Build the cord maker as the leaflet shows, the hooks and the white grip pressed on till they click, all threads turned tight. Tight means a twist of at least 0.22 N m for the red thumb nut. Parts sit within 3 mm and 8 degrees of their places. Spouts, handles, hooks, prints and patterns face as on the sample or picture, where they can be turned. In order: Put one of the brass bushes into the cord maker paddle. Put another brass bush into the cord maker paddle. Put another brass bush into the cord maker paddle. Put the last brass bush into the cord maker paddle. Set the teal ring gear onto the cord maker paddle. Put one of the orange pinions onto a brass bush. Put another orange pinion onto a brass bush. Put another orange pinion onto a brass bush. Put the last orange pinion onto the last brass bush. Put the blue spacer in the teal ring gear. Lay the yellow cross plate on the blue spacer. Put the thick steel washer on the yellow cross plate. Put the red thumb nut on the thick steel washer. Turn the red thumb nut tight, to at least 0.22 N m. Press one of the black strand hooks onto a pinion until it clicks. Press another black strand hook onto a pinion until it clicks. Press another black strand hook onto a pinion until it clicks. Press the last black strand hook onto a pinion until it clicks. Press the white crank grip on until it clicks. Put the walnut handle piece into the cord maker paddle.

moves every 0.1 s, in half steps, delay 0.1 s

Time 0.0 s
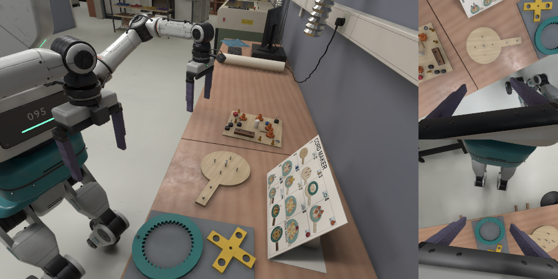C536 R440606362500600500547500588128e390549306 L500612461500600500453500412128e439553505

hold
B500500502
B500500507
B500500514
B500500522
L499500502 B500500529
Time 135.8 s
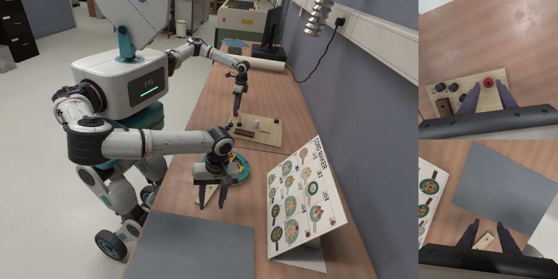C536 R514658372500600500401500489052e445578347 L557672562500600500536500593047e489590589

hold
hold
hold
L500508500
L502516501
L502522501
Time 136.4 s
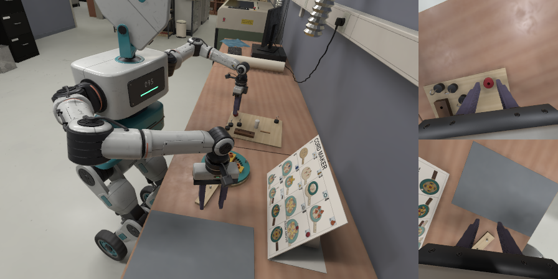C536 R514658372500600500401500489052e445578347 L557674561500600500536500593047e489590589

L502524501
L502520501
L500512500
hold
hold
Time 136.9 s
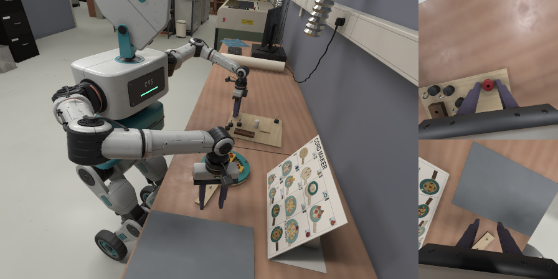C536 R514658372500600500401500489052e445578347 L558678562500600500536500593047e491590589

L500500500500500500460
L500500500500500500460
L500500500500500500460
hold
L500500500500500500460
L500500500500500500490
L500500500500500500490
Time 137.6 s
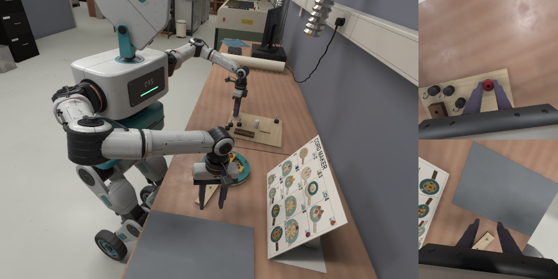C536 R514658372500600500401500489052e445578347 L558678561500600500536500593030e491590589

L500500500500500500490
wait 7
L500490500
L500476500500498500500
L498454491500488500500
L495436480500476500500
L491438454500468500500
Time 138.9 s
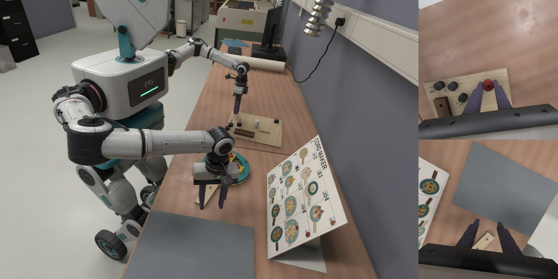C536 R514658372500600500401500489052e445578347 L558673561500600500532500595030e489590589

L486452428499466502500
L481472406499466502500
L479486397500466500500
L476492393500466500500
L477494391498468501500
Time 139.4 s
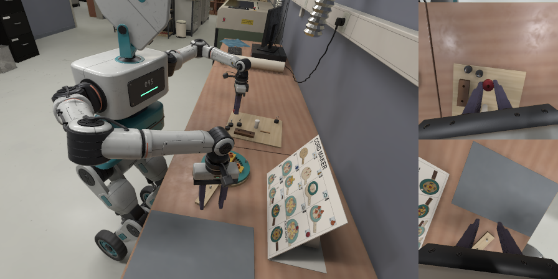C536 R514658372500600500401500489052e445578347 L553662538501600501499499600030e494591587

L478494393498468501500
Re500500500 L478494393500466500500e561512458
L478494393500466500500
L478492393500468500500
L476494393498468501500
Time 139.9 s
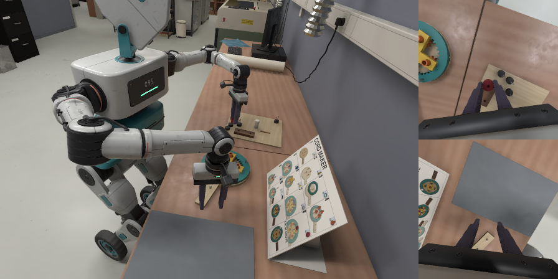C536 R514658372500600500401500489052e445578347 L547660509500600501469499595030e510595576

L479494391498466499500
L478492393498466499500
L478492393500466500500
L478494393500466500500e550502410
L478494393498468499500
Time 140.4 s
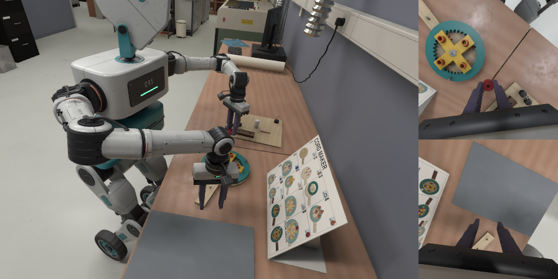C536 R514658372500600500401500489052e445578347 L541658479500600501441500581030e527599555

L478492393498468499500
L478494393498468501500
L479500399500468500500
L482508411498470499500
L488526437498480499500
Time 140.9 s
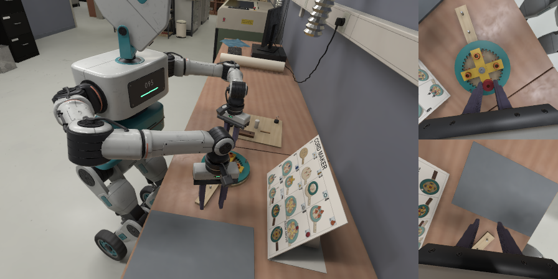C536 R514658372500600500401500489052e445578347 L535657451500600501420499560030e536599527

L494542467498490499500
L499540489
L499528498
L500516500
L500508500
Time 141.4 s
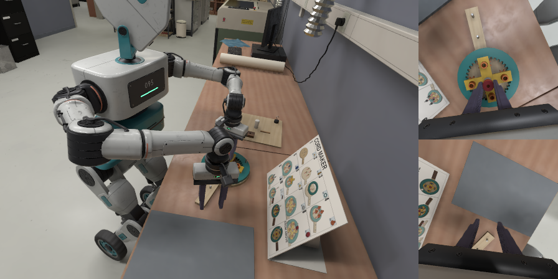C536 R514658372500600500401500489052e445578347 L534666444500600500416500554030e536603519

hold
L500500500
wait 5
L502502501
L501506502
L501508502
L500508500
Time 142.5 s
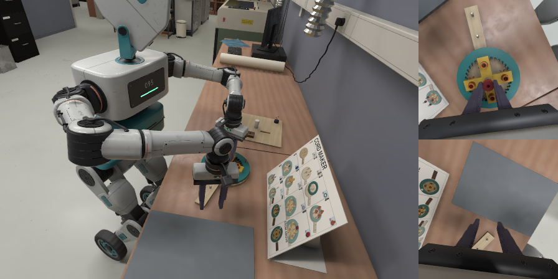C536 R514658372500600500401500489052e445578347 L534667444500600500416500554030e536604520

L500508500
L500508500
hold
hold
hold
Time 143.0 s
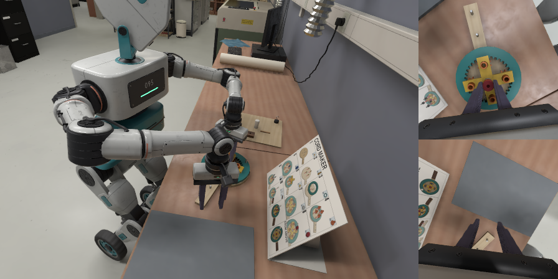C536 R514658372500600500401500489052e445578347 L534669445500600500416500554030e536605520

L500502500500544500500
L500504500500588500500
L500504500500604500500
L500504500500606500500
L500506500500606500500
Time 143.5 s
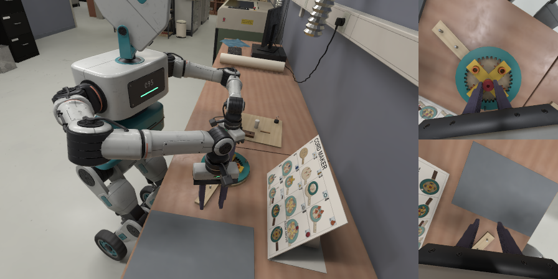C536 R514658372500600500401500489052e445578347 L534669445500600500462500593030e536604520

L500508500500606500500
L500508500500606500500
L499508502500606500500
L499508502500604500500
L499508502500604500500
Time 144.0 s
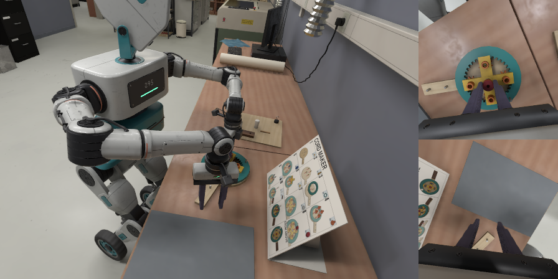C536 R514658372500600500401500489052e445578347 L534669444500600500557500582030e536603520

L499508502500606500500
L499508502500606500500
L501508502500606500500e501488502
L501508502500606500500e501488502
L501508502500606500500
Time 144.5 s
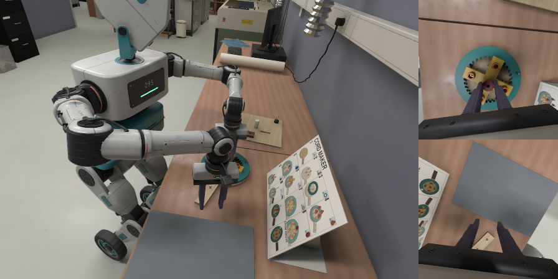C536 R514658372500600500401500489052e445578347 L534669444500600500600500508030e536601520

L501508502500604500500
L501508502500604500500
L501508502501606498500
L503508503501606498500
L503508503500606500500
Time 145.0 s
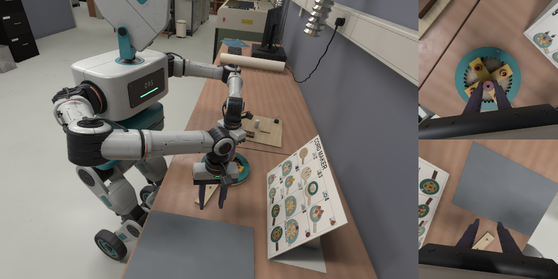C536 R514658372500600500401500489052e445578347 L533669444500600500561500421030e536600520

L504508501500606500500
L504508501501604498500
L504508501501604498500
L504508501500606500500
L504508501500606500500
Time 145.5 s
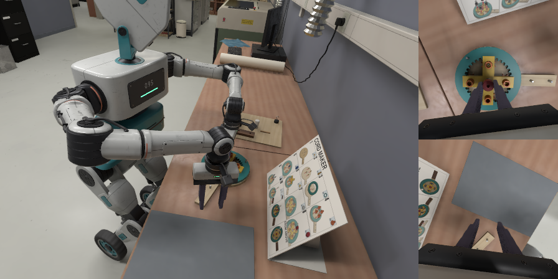C536 R514658372500600500401500489052e445578347 L533669445500600500459500409030e536599520

L504508501501606498500
L502508499501606498500e501490498
L502508499500598500500
L502508499500560500500
L502508499500522500500
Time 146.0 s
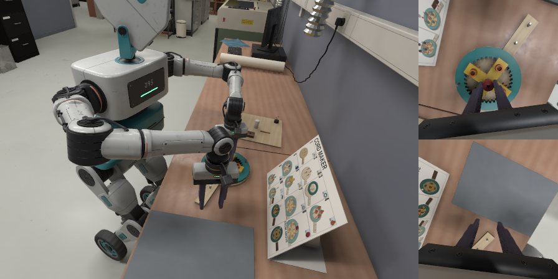C536 R514658372500600500401500489052e445578347 L534669445500600500402500478030e536597520

hold
hold
L502504499500498500513
L502500499
hold
hold
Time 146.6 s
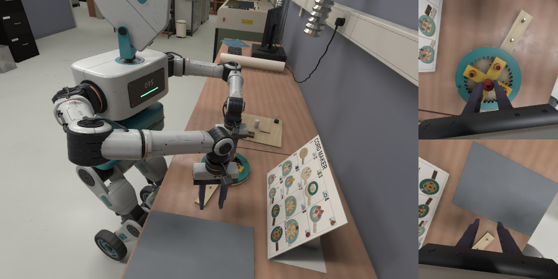C536 R514658372500600500401500489052e445578347 L534669445500600500402500483042e536597519

L498500499500500500500
hold
hold
hold
R496504514500508500506 L500500500500454500500
R495506528500518500500 L500500500500408500500
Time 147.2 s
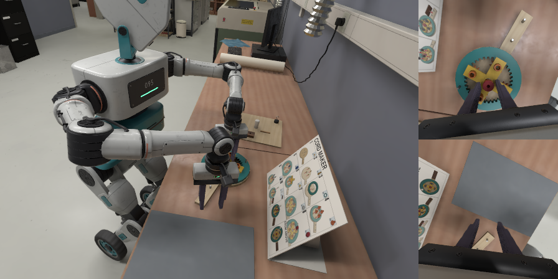C536 R514658372500600500401500489052e445578347 L534669445500600500402500483043e536597519

R491508541500528500500 L500500500500392500500
R489510549500534500500 L500502500500392500500
R489512551500534500500 L500500500500390500500
R489512551500534500500 L502500501500390500500
R488512553500536500500 L502500501500392500500
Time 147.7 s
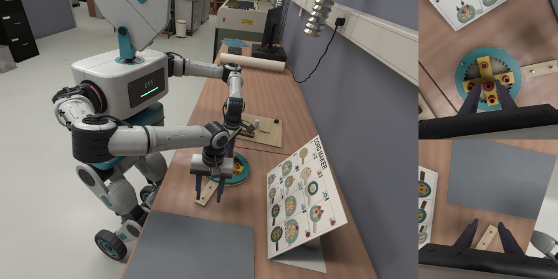C536 R512660383500600500401500514058e447577349 L534669445500600500456500410043e536599519

R489514551500536500500 L500500500500392500500
R491518543500534500500 L500500500500390500500
R493524535502530501500 L500500500500390500500
R495536528502518501500 L500500500500390500500e500498500
R495546517 L500500500500390500500
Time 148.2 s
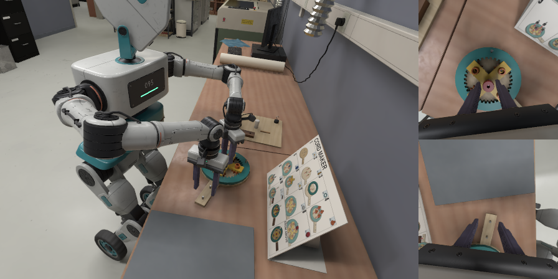C536 R510665395500600500410500544058e451577352 L534669445500600500554500416043e536600520

R498540508 L500500500501392498500
R499528502 L500500500500392500500
R500514500 L498500499498390499500
R500508500 L500500500500390500500
L500500500500392500500
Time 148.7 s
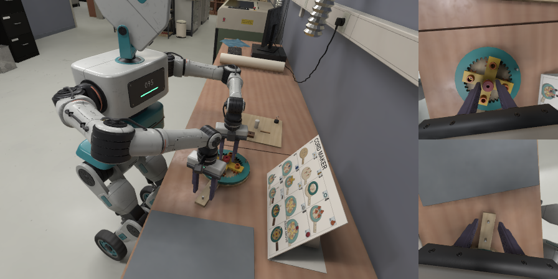C536 R509674397500600500412500547058e453582353 L534669445500600500600500503043e536601520

L500500500500392500500
L500502500500390500500
L500500500500390500500e500502500
L500500500500392500500
L500500500500392500500
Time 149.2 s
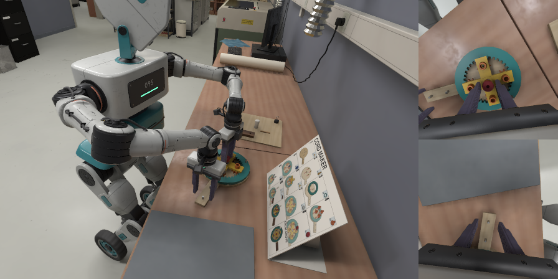C536 R509674397500600500411500547058e453582353 L534669445500600500550500587043e536603520

L500500500500390500500
L500500500500390500500
L500500500500390500500
L500500500500392500500e500502500
L500500500500392500500
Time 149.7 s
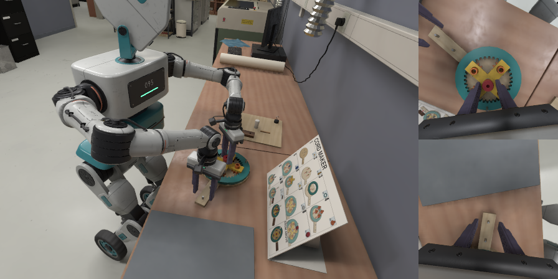C536 R509674397500600500411500547058e453582353 L534669445500600500461500592043e536605520

L500500500500398500500
L500500500500436500500
L498500499502476501500
hold
L500500500
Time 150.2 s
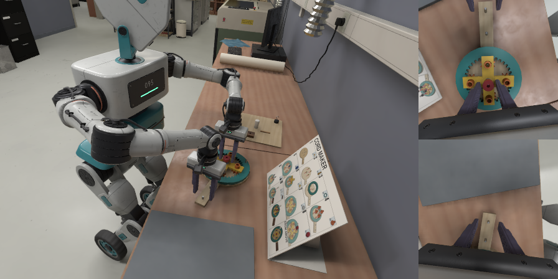C536 R509674397500600500411500547058e453582353 L534669445500600500407500537043e536605520

hold
hold
R500508500 L502502501
R500518500
R500526500
R499530502
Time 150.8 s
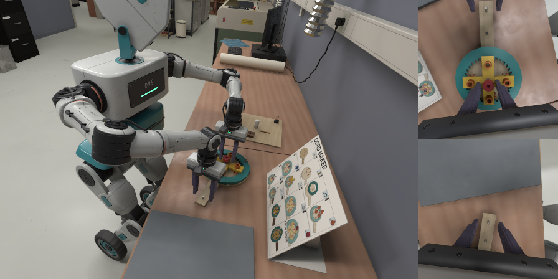C536 R509676397500600500411500547058e454583353 L534669445500600500407500537043e536605519

R499528502
R500520500
R500510500
hold
hold
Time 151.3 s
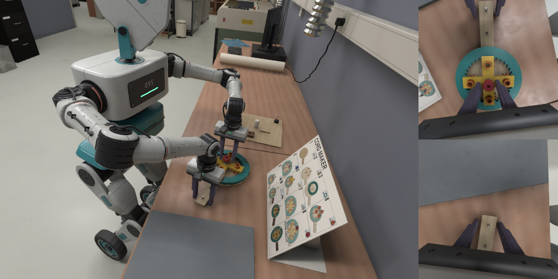C536 R509682398500600500411500547058e455586353 L534669445500600500407500537043e536605519

R500500500500500500460 L500500500500500500485
R500500500500500500460
R500500500500500500460
R500500500500500500460
R500500500500500500490
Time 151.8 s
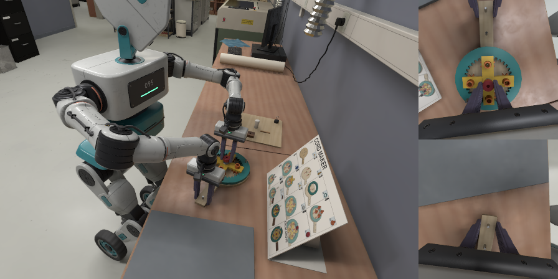C536 R509682398500600500412500547042e455586354 L534669445500600500407500537030e536605519

R500500500500500500490
R500500500500500500490 L500500500500500500497
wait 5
L500502500500546500500
L500504500500592500500
L500504500500608500500
L500506500500608500500
L499508502500610500500
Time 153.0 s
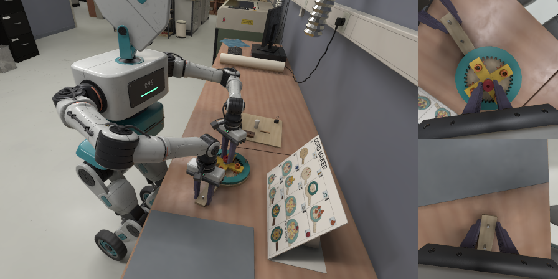C536 R509682398500600500412500547042e455586354 L534669445500600500447500585030e536605519

L499508502500610500500
L499510502500610500500e501490502
Re501492502 L499510502500610500500
L499510502502610501500
L499510502502610501500
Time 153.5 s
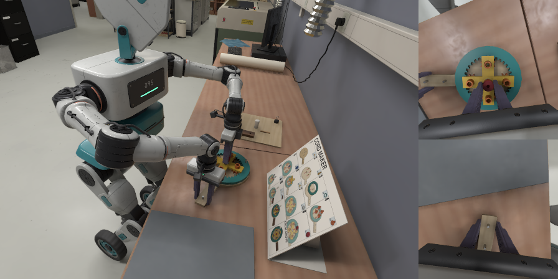C536 R509682398500600500412500547042e455586354 L534670444500600500545500589030e536602520

L499510504500608500500
L499510504500608500500
L499510504502610501500
L501510504502610501500
L501510504502610501500
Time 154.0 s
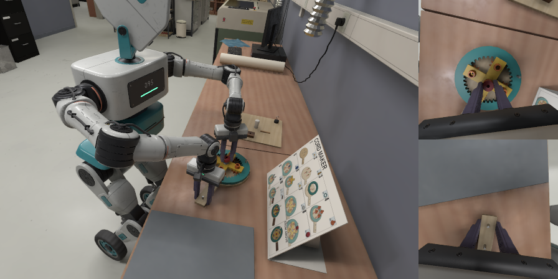C536 R509682398500600500412500547042e455585354 L534670444500600499600500508030e536601520

L501510504502610499500
L501510504502608499500
L501510504502608499500
L503508503502610501500
L503508503502610501500
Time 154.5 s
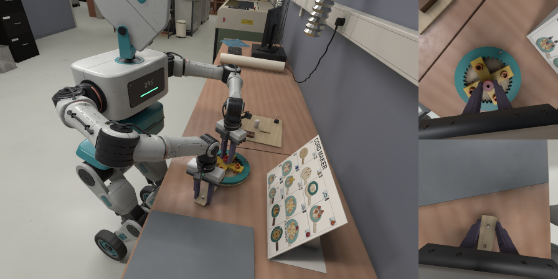C536 R509682398500600500412500547042e455585354 L534670444500600499559500419030e536600520

L503508503501610498500
L503508503501610498500
L503508503501608498500e501492498
L503508503501608498500e501492498
L504508501501610498500e500498500
